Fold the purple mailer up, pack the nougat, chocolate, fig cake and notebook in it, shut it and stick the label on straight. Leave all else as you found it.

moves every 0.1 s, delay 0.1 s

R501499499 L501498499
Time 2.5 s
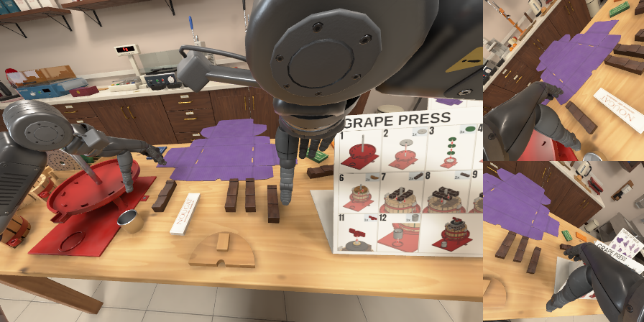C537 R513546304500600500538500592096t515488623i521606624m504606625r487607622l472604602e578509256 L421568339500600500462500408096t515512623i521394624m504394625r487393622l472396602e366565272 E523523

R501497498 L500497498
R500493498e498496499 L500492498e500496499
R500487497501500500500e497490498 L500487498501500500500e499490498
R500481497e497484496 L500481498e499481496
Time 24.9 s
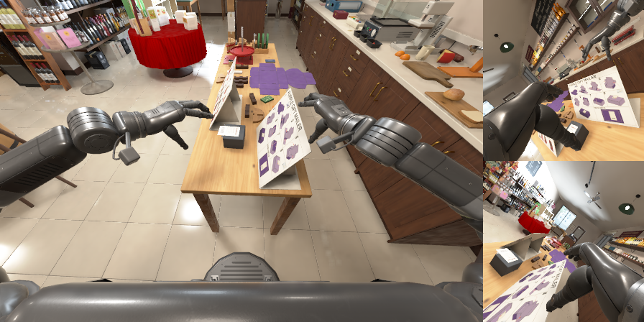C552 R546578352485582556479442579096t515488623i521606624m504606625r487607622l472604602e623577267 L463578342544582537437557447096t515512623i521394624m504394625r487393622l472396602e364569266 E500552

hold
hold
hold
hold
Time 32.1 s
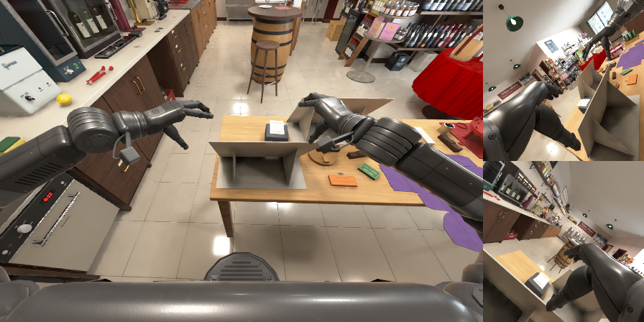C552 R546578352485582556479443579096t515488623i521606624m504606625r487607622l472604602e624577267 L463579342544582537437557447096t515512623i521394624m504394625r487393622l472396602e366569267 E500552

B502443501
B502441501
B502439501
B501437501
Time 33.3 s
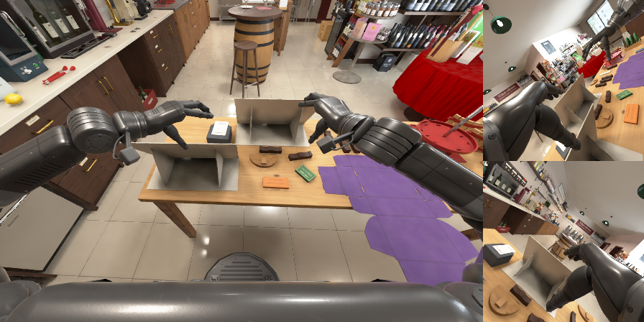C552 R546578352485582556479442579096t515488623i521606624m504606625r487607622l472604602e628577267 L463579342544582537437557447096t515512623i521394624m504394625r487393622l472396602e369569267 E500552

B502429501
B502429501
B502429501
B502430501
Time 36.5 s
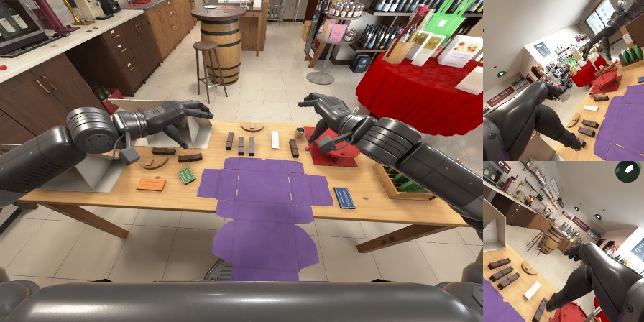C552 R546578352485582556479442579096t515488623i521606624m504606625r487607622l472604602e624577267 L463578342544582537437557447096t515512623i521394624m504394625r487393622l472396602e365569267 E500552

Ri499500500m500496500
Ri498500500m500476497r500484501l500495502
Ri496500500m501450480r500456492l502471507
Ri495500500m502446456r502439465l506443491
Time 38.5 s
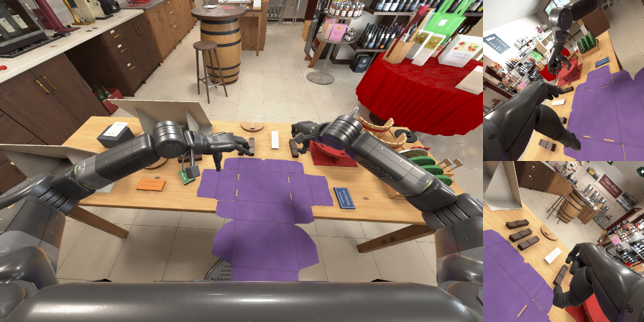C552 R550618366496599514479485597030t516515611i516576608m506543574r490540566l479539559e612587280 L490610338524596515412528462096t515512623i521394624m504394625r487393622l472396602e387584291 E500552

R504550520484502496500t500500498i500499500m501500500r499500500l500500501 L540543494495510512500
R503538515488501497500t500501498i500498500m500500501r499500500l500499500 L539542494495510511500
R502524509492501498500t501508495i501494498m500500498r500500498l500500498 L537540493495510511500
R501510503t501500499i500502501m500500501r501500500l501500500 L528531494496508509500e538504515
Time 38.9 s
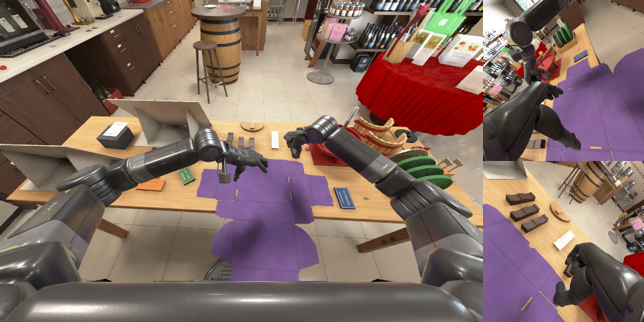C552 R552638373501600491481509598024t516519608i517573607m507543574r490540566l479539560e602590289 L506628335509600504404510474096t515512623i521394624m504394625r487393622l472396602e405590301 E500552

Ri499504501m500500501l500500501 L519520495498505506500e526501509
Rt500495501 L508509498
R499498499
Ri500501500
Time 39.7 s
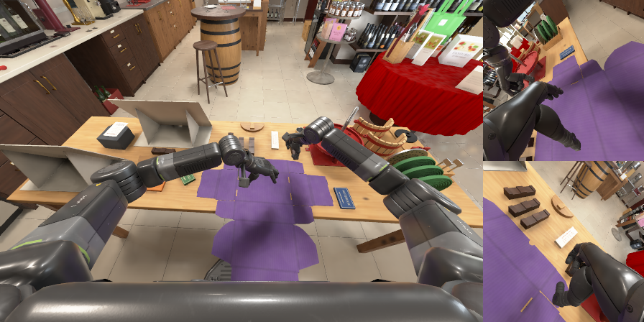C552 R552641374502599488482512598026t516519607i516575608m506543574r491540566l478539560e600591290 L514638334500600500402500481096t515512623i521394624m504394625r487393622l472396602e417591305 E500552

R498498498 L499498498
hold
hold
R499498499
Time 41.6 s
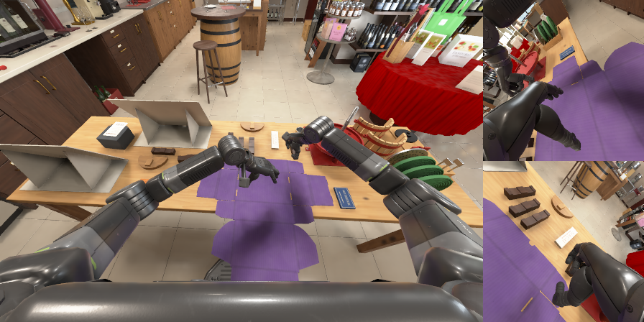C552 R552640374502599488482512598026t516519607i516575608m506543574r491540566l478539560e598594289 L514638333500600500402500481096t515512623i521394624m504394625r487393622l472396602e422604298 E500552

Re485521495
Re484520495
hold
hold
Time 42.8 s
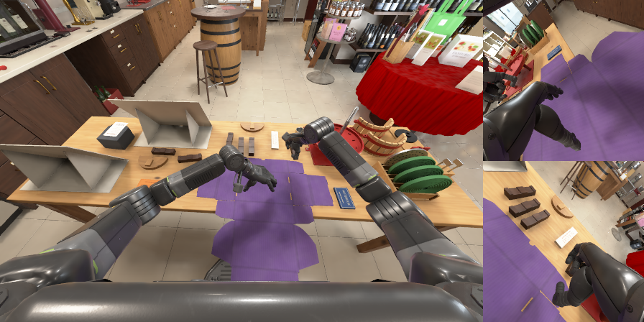C552 R552641374502599488482512598026t516519607i516575608m506543574r491540566l478539560e593601287 L514654333501600500400501499096t515512623i521394624m504394625r487393622l472396602e424608295 E500552

L499514499
L499508499
hold
hold
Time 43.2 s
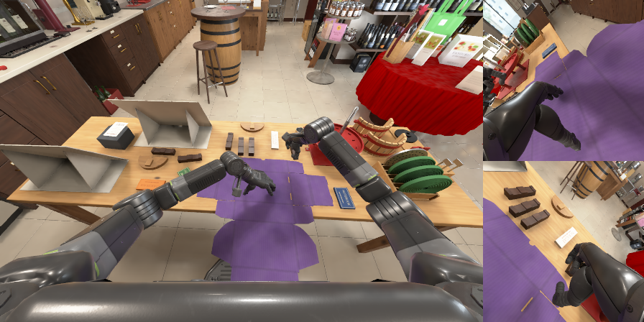C552 R552641374502599488482512598026t516519607i516575608m506543574r491540566l478539560e593601287 L514660333501600499400501500096t515512623i521394624m504394625r487393622l472396602e425609294 E500552

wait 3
L498499500
hold
hold
L499498499
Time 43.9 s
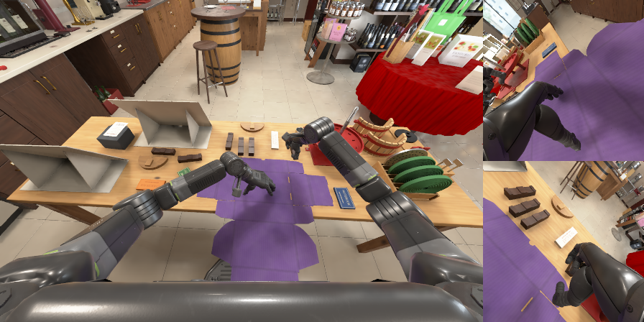C552 R552641374502599488482512598026t516519607i516575608m506543574r491540566l478539560e593601287 L514660333501600499400501500096t515512623i521394624m504394625r487393622l472396602e425609294 E500552

hold
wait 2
L499500499
L499502499
L499503499
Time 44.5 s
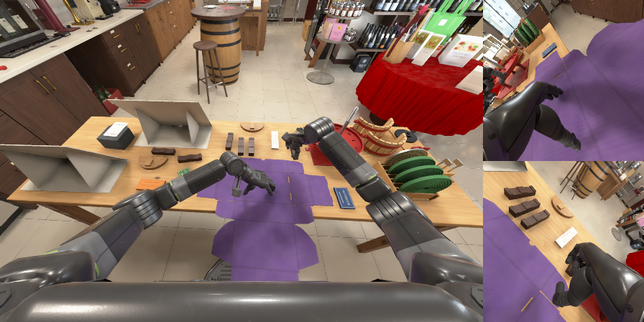C552 R552641374502599488482512598026t516519607i516575608m506543574r491540566l478539560e593601287 L514660333501600500400501500096t515512623i521394624m504394625r487393622l472396602e424609294 E500552

L499504499
L499504499
L499504499
L500504499
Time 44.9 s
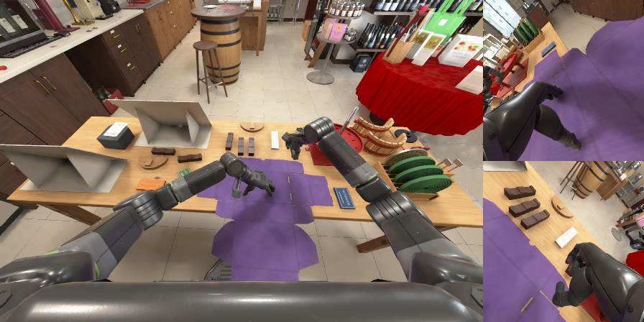C552 R552641374502599488482512598026t516519607i516575608m506543574r491540566l478539560e593601287 L514662333502600499400502499096t515512623i521394624m504394625r487393622l472396602e425610293 E500552

L500504499
L499499499
hold
Lm500499500
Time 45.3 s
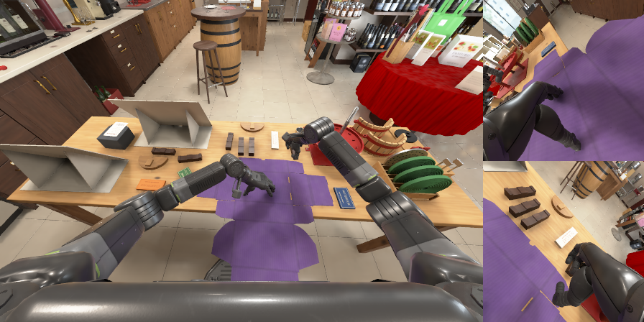C552 R552641374502599488482512598026t516519607i516575608m506543574r491540566l478539560e593601288 L514662334502600500400502500096t515512623i521394624m504394625r487393622l472396602e425610293 E500552

hold
hold
hold
R494506502500502500500 L499501499
R488516505501504500500 L499502499
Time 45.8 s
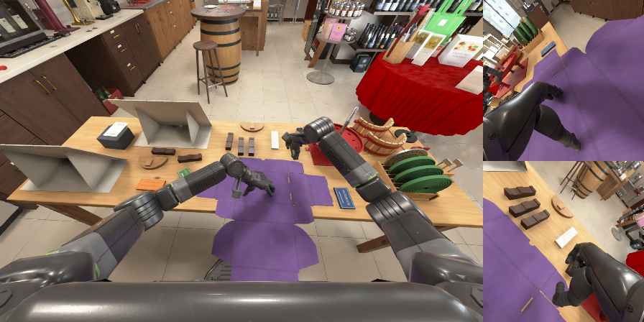C552 R552641374502599488482512598026t516519607i516575608m506543574r491540566l478539560e593601288 L514662334502600500400502500096t515512623i521394624m504394625r487393622l472396602e425610293 E500552

R479529510502507500500 L499506499
R473537513502510500500 L498509499500500501500
R472542514502510500500 L498512498
R477540512502509499500 L498515498
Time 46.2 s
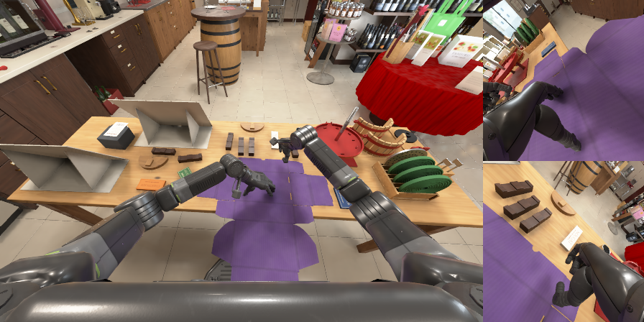C552 R543653379500599490492510599026t516519607i516575608m506543574r491540566l478539560e585605290 L514663334503600500400503500096t515513623i521394624m505394624r487393622l472396602e425610293 E500552

R487534507 L498516498
R495525503 L498517498t500498501m499498502
R500516502501501500500 L497517498t500497501
R500509501 Lt500496501
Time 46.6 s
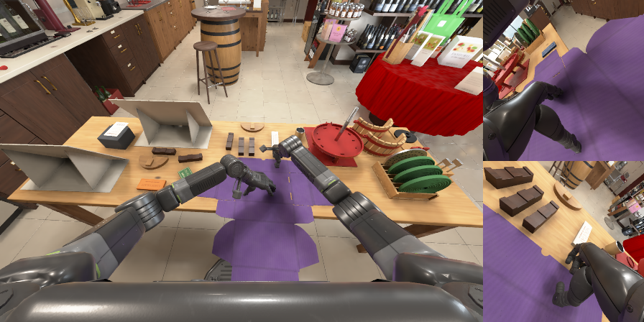C552 R539665381500600491499509600026t516519607i516575608m506543574r491540566l478539560e576609292 L515663335504600501400504500096t515515622i521394624m505396624r487393622l472396602e426610294 E500552

Lt499495502m498496502
Lm498496502
Lt499494502m498495502
Lt499494502
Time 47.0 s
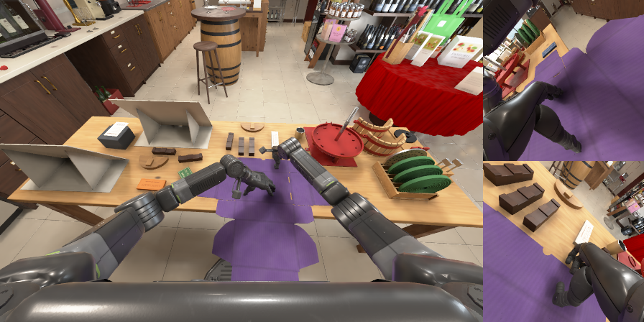C552 R539667382500600492499508600026t516519607i516575608m506543574r491540566l478539560e575609292 L515663335504600501400504500096t515515622i521394624m505395625r487393622l472396602e426610294 E500552

Lt499493502
Lm497495501
R501501502
R502502503 Lt500493502m497494501
R502502503
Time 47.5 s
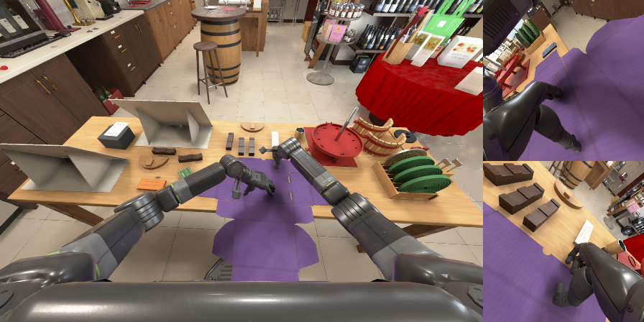C552 R539667382500600492499508600026t516519607i516575607m506543574r491540566l478539560e575609292 L515663335504600501400504500096t515514622i521394624m504395626r487393622l472396602e426611294 E500552

Lt500492503
Lm497494500
hold
hold
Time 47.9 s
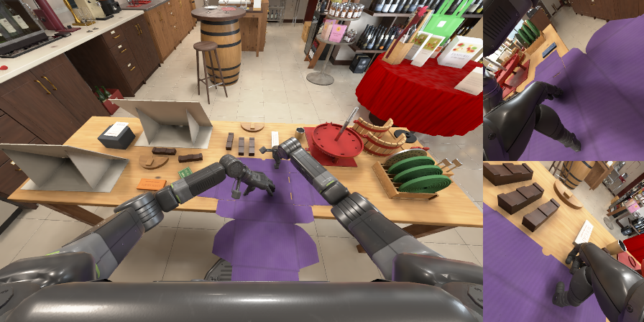C552 R539667382500600492499508600025t516519607i516575607m506543574r491540566l478539560e575609292 L515663335504600501400504500096t515513623i521394624m504394626r487393622l472396602e426610294 E500552

R501501499 Lt500492502m497494500
R501501496
R500501493 Lm497493500
R500501492
R500501493i500500501
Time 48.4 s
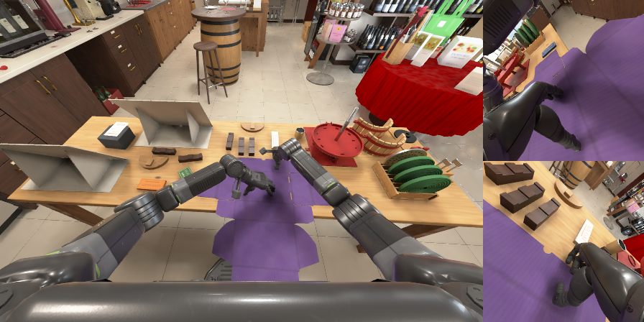C552 R539667380500600492499508600026t516519607i516577608m506543574r491540566l478539560e576610290 L515663335504600501400504500096t515513623i521394624m504394625r487393622l472396602e426610294 E500552

R501502494497500500500
R501502496492500500500i500495500
R501501499487500500500
R501501500483500500500i501491499 Lt500491502m496493500
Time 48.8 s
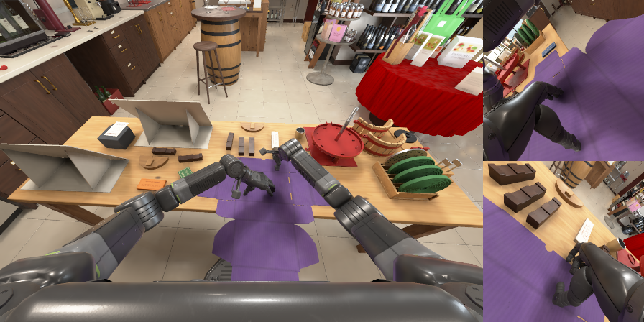C552 R539666378500599489499511599029t516518607i516581609m506543574r491540566l478539560e576610290 L515663335504600501400504500096t515513623i521394624m504394625r487393622l472396602e426610294 E500552

R501500500482500500500i501490499
R501498499483500500500i501490499
R501496497486500500500i502489498
R501491495491500500500i502488498 Lm497496500
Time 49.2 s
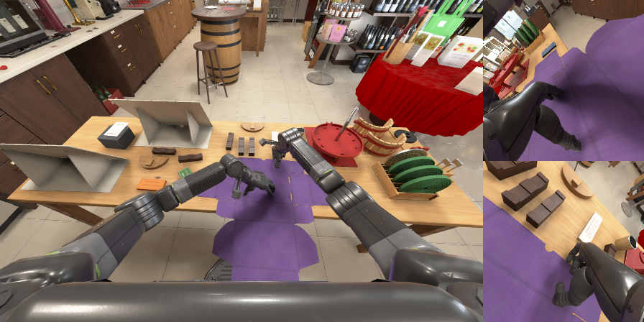C552 R539664378500595468499532595029t516518607i515581609m506543574r491540566l478539560e570604299 L515663335503600501400503500096t516513622i521394624m503391625r487393622l472396602e426610293 E500552

R500486494i502487497 Lt498491502m498499500
R499480490i502486497 Lt498492502m498501501
R498479487i502485496 Lt497493501m498502501
R498486489i503484496 Lm498504502
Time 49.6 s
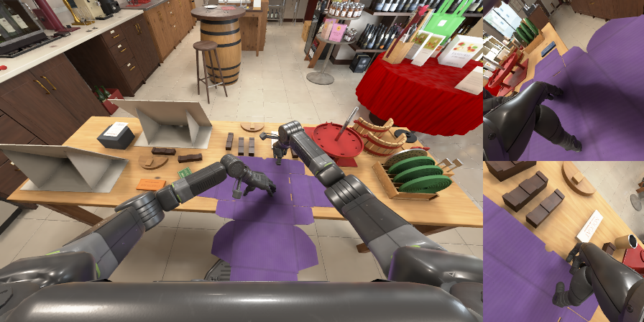C552 R539659377500593462500538593029t516518607i515581609m506543574r491540566l478539560e570601300 L515663334503600501400503500096t516514622i521394624m504388624r487393622l472396602e426610293 E500552

R498496492i503483495 Lm498504502
Ri503484495 Lt496493501m498506502
Ri503485496 Lm498507503
Ri502486497 Lm498508503
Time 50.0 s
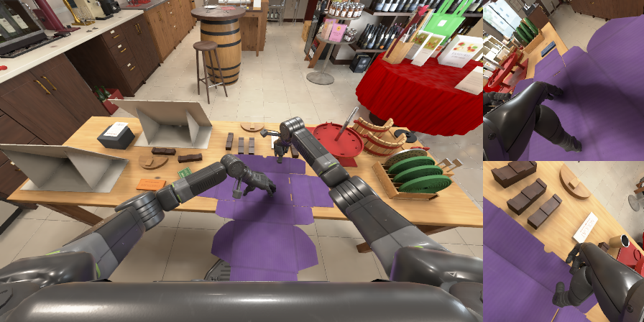C552 R539654376500593463500537593026t516518607i517575606m506543574r491540566l478539560e572601300 L515663334502600501400502500096t516514622i521394624m504388624r487393622l472396602e426610293 E500552

Lm498509503
R497506501i501490500 L497517498m498510503
R498508512i501492501 Lt495493501m498511503
R498512517i500494502 Lm498512503
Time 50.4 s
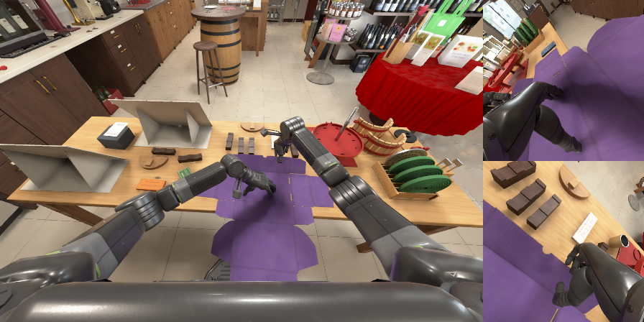C552 R539654377500593462500538593023t516518607i517570604m506543574r491540566l478539560e571601300 L515663334503600501400503500096t516515622i521394624m504388624r487393622l472396602e426610293 E500552

R500515518i500500501 Lm499513504
R501519512i499509502 Lm500514504
R500521503i499510501 Lm500515504
R500516494i499507501 Lm500516503
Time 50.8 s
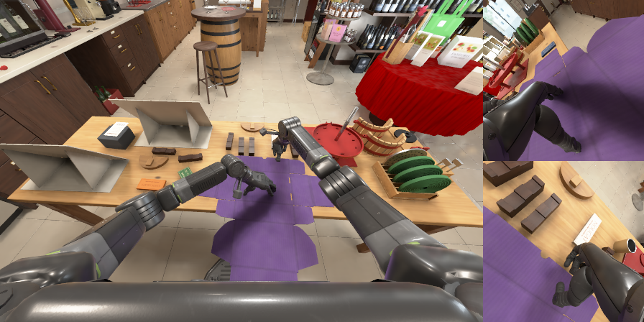C552 R540661383500592461499539592023t516518607i517570607m506543574r491540566l478539560e564597305 L515663335503600501400503500096t515515622i521394624m503389624r487393622l472396602e426610294 E500552

R499508488 Lm500517503
R500497485e517510489 Lm500518503
R499488486i500501500e519507490 Lm500519504
R499479486
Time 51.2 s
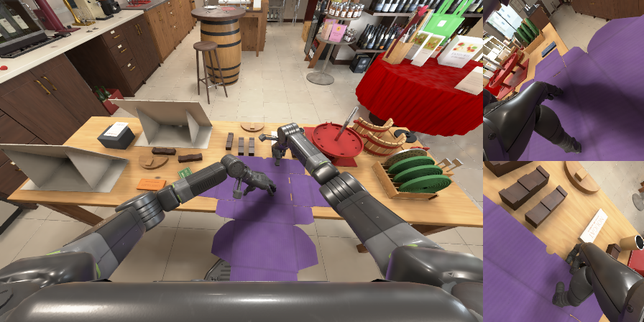C552 R539663378500592461499539592026t516518607i516575608m506543574r491540566l478539560e569601301 L515663335503600501400503499096t515515621i521394624m503390624r487393622l472396602e426610294 E500552

R498474482 Lt495492502m500520504
R498472476 Lm500520503
R498474471i500496499 Lm500521503
R497481465i501494499
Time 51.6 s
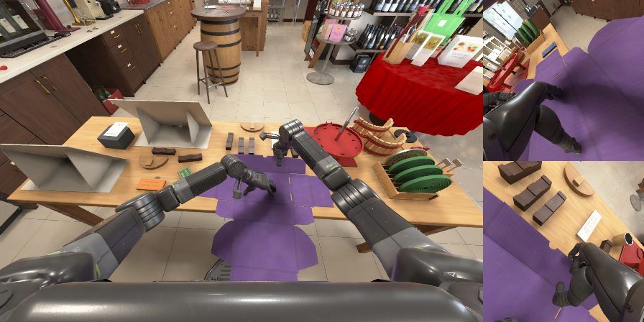C552 R538653370500593462500538593028t516518607i516581608m506544575r491540566l478539560e577604296 L515663334504600501400504499096t515517621i521394624m504391625r487393622l472396602e426611293 E500552

R497489462i501492499 Lt495490502m500520503
R497498460i501491498 Lm500521503
R497507459 Lt495490502
R497513464i501494499
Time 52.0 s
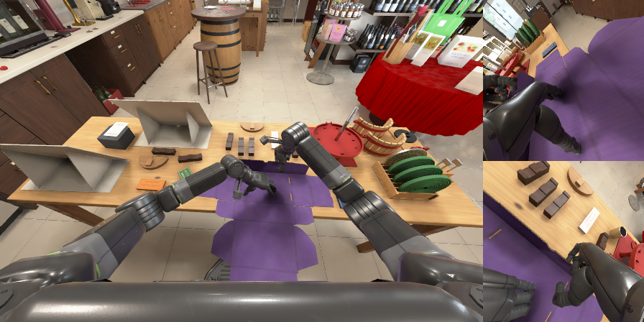C552 R537648358500593462500538593027t516518607i516577608m506543574r491540566l478539560e582607290 L515663335504600501400504499096t515516621i521394624m503391625r487393622l472396602e426611293 E500552

R498516471 Lm501522503
R499513482 Lm501523503
R499508492
R499504497i500496500 Lm501524502
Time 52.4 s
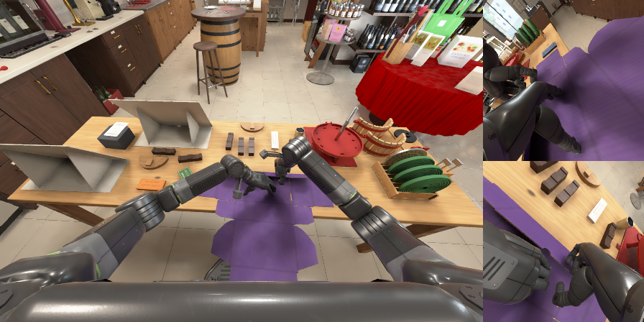C552 R536653346500593462500538593025t516518607i517574607m506543574r491540566l478539560e586611282 L515663335504600501400504499096t515516621i521394624m504391625r487393622l472396602e426610294 E500552

hold
Ri500497501 Lm501525502
hold
R499500499 Lm501525502
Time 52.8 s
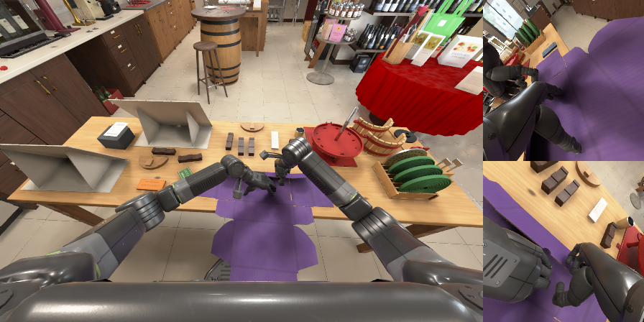C552 R536653346500593462500538593025t516518607i516575607m506543574r491540566l478539560e586611282 L515663335504600501400504499096t515516621i521394624m504393625r487393622l472396602e426610293 E500552

R500494502
R500484508
R501472516 Lm500521503
R504464525i500498500
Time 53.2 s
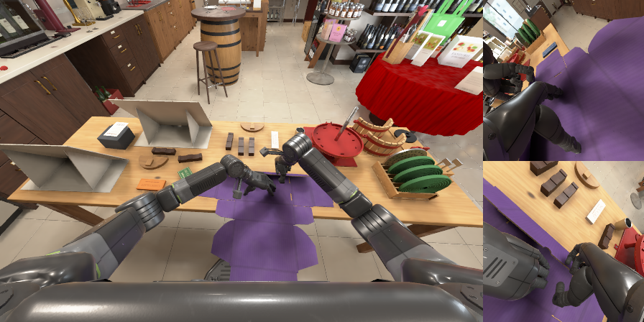C552 R536648348500592461500539592025t516518607i516573608m506543574r491540566l478539560e586610284 L515663335504600501400504499096t515515622i521394624m504397625r487393622l472396602e426611294 E500552

R508464532 Lm500519503
R518471537i500502500 Lm500518503
R530481538i500503500 Lm500517503
R537488534 Lt496493501m500516503
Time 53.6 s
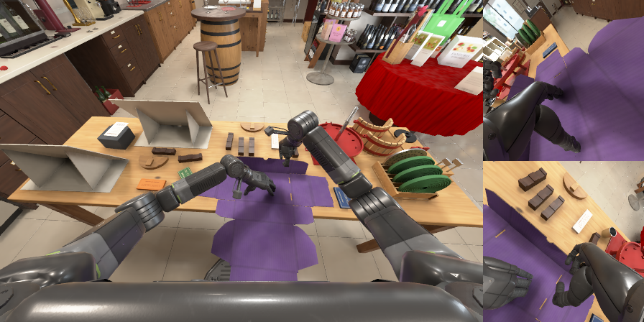C552 R543635362500592461499539592025t516518607i517573608m506543574r491540566l478539560e585601295 L515663335505600501400505499096t514514622i521394624m504397626r487393622l472396602e426611294 E500552

R534494526 Lm500516502
R523497517 Lm500515502
R510499509 Lm500514502
hold
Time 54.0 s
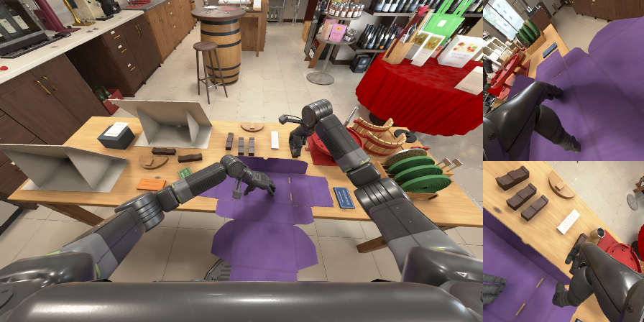C552 R553633369500592461499539592025t516518607i517575608m506543574r491540566l478539560e586597297 L515663335505600501400505499096t514514622i521394624m504397626r487393622l472396602e426611293 E500552

Lm500513502
Lt497493501m500512502
hold
Lm499511502
Lt498494500m499511502
R499501501 Lm499510502
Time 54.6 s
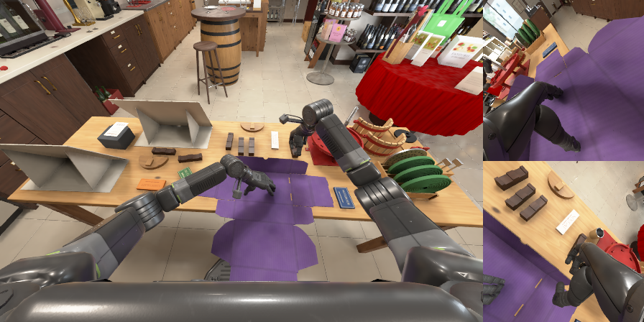C552 R553633369500592461499539592025t516518607i517575608m506543574r491540566l478539560e586597297 L515663335504600501400504499096t514514622i521394624m504396626r487393622l472396602e426610294 E500552

hold
Lm499509502
hold
Lm499509503
Lm499508503
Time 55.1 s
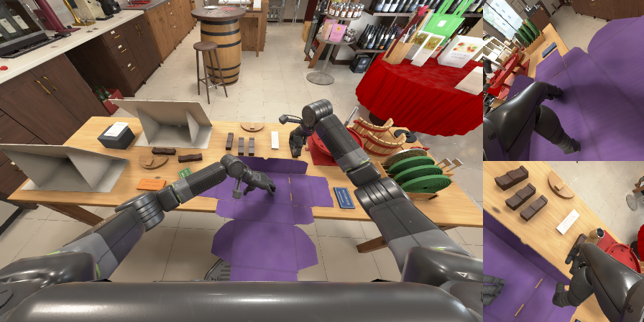C552 R553633369500592461499539592025t516518607i517575608m506543574r491540566l478539560e586597297 L515663335504600501400504500096t514513621i521394624m504396625r487393622l472396602e426610294 E500552

hold
Lt499494502
Lm499507503
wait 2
Lm498505502
Lm498504502
Rt500499502i499503504m500500502 Lt499494501
Rt501493511i500511513m499502517r499499509l501499503 Lm498504502
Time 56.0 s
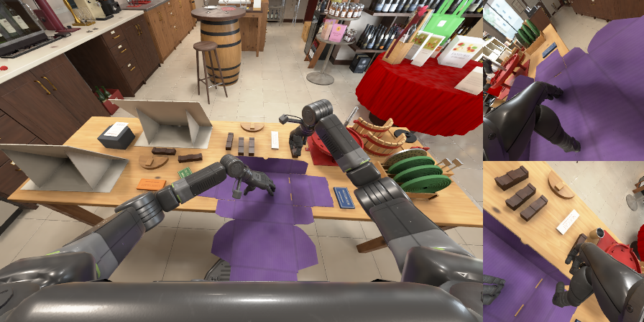C552 R553633369500592461499539592025t516518607i517575608m506543574r491540566l478539560e586597297 L515663335504600501400504500096t514513622i521394624m504396626r487393622l472396602e426610294 E500552

Rt502482516i502522516m498521539r498507535l502498519 Lm499503502
Rt499474513i503522511m498545545r495537553l498517543
Rt499479505i505517503m499553531r497561543l493553542 Lm498503501
Rt498488500m500541511r498552519l490563521
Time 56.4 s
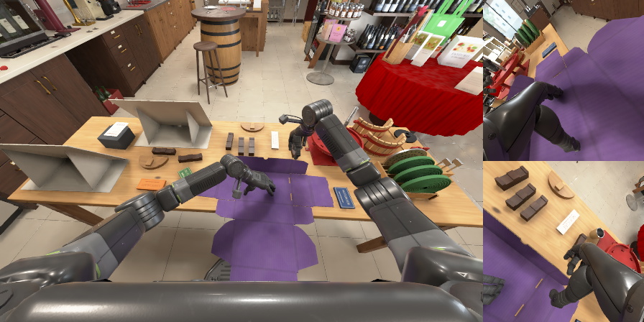C552 R553633369500592461499539592077t517496624i518601625m504574621r487560615l478545596e586597297 L515663335504600501400504500096t514513622i521394624m504395626r487393622l472396602e426610294 E500552

Rt499495499m500522501r502528502l495541500 Lm498503501
Rm500509499r501514498l500515495 Lt500495501m498502502
Rl501508496
Rr500503499l500504498
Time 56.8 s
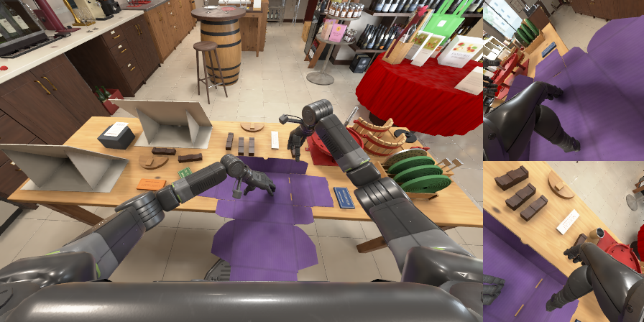C552 R553633369500592461499539592096t515488623i521605624m504606626r487605622l472598606e586597297 L515663335503600501400503500096t514513622i521394624m504395625r487393622l472396602e426610294 E500552

R503501503t500506501i500494501m500494499r500494499l500491504 L496517498
R507503506501500500500t500511501i500489501m500489499r500488500l500490505 L496515498m499501502
R511505509503500500500t499515501i500488501m500488500r500489500l501490504 L496513498
R514507511504501500500t499513500i500489500m500487500r500488500
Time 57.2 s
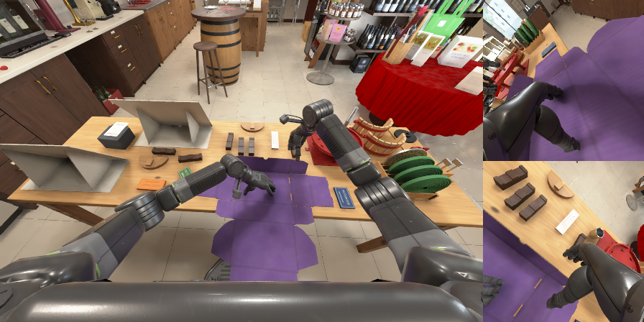C552 R555634370500593462499538593085t516496624i521596626m504598625r487597622l472591609e587597297 L515663335503600501400503500096t514512622i521394624m504394625r487393622l472396602e426610294 E500552

R516508512504501500500t500512500i500489500m500487500r500488500l500496500
R516508512504501500500t500506500i500499500m500498500r500495500l499500500
R516508512504501500500t501521499i500491500m500495500r500495500l500498499 Lt501497501
R516508512504501500500t500502500i500496500
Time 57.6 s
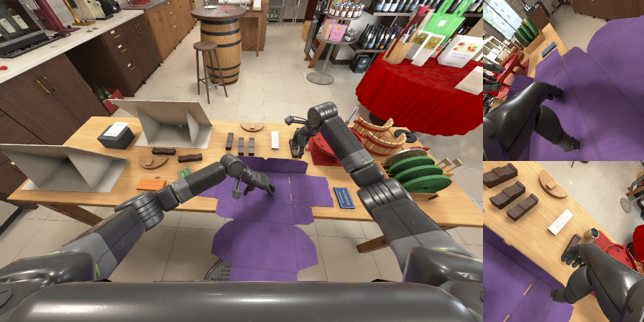C552 R560636374500594467500533594062t515509624i521586626m504586625r487586622l472587610e588597296 L514663334503600501400503500096t514511622i521394624m504394625r487393622l472396602e426610293 E500552

R516508513504501500500t501511499i500493500m500494500r500498500 L497513498
R516508513504501500500t500492500i500501499m500499500
R515508512504501500500e504497499 Lm499501501
R515510511504501499500i500502500 Lt501496500
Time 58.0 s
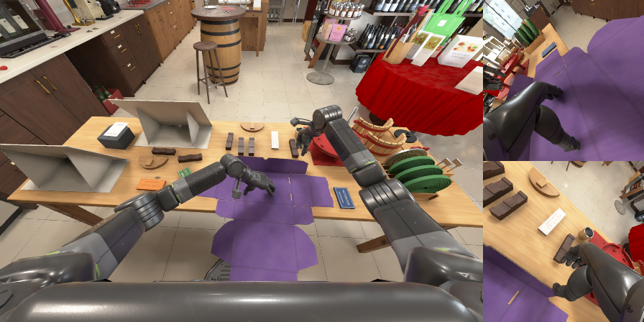C552 R566640379499596471502529596047t516518624i521580626m504582625r487583622l473585609e589597295 L514663334503600501400503500096t514512622i521394624m504394626r487393622l472396602e426610293 E500552

R511517507503501499500 L497513498
R506528501502500500500 Lt502497500m499501501
R501531493
R499527487
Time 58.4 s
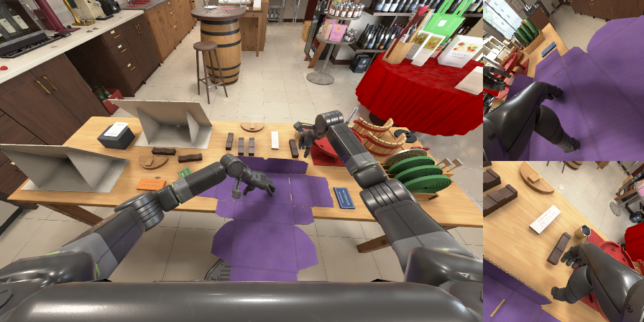C552 R571647382499597475503525597056t515511624i521583626m504583625r487583622l473585609e589597295 L514663335503600501400503500096t514511622i521394624m504393625r487393622l472396602e426610293 E500552

R498519482
R498514479 Lm498501502
R498510477 Lt502497501
R497507476
